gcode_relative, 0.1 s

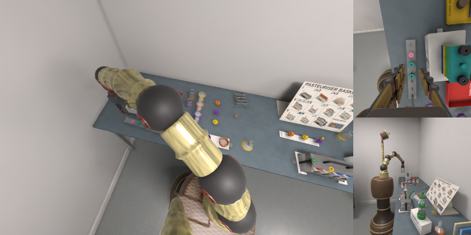R 354 643 191, 0 -2 -100, 100 0 0, 36. Base. Camera 37 221 891, 45 14 -88, 30 -95 1

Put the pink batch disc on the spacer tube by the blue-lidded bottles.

G91 G1 X0.2 Y2.7 Z-23.8 A-0.1 B0.4 C0.5 S36.0
